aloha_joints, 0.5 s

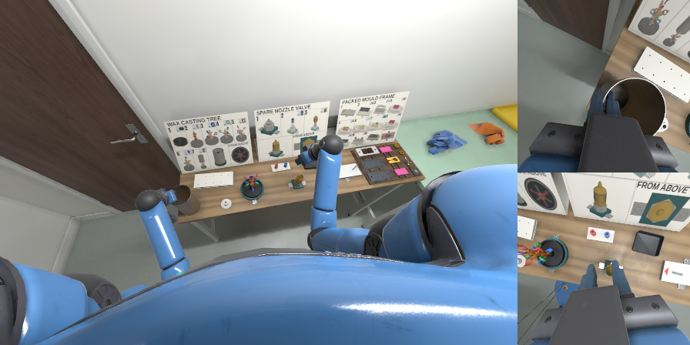R joints 16 6 118 15 -104 -30, 510 -283 218, 39 15 -91, 35 -94 0, 30. L joints 19 -8 117 2 -84 -3, 455 334 131, 41 10 -91, 27 -96 1, 9. Torso joints 815. Base. Camera 97 -12 875, 50 -9 -86, -17 -99 0
[0.324, -0.135, 2.038, 0.031, -1.470, -0.046, 0.10, 0.283, 0.103, 2.068, 0.260, -1.810, -0.528, 0.32, 0.815, 0.000, 0.000, 0.000]

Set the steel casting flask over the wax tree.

[0.308, -0.114, 2.132, 0.019, -1.580, -0.040, 0.00, 0.285, 0.101, 2.070, 0.261, -1.810, -0.530, 0.32, 0.815, 0.000, 0.000, 0.000]
